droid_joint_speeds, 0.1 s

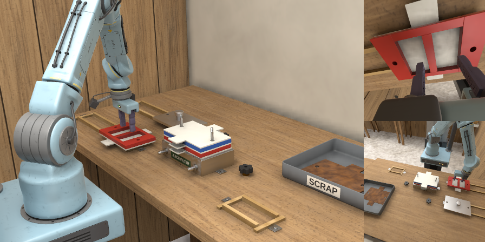R joints -33 40 13 107 -25 40 45, 428 339 63, 1 0 -100, 1 -100 0, 53. Torso joints 523. Base. Camera -273 -1059 634, 52 78 -35, 82 -57 -5

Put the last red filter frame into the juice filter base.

[-0.03, 0.12, -0.06, 0.07, 0.01, -0.23, 0.10, 0.58, 0.001, 0.000, 0.000, 0.00]
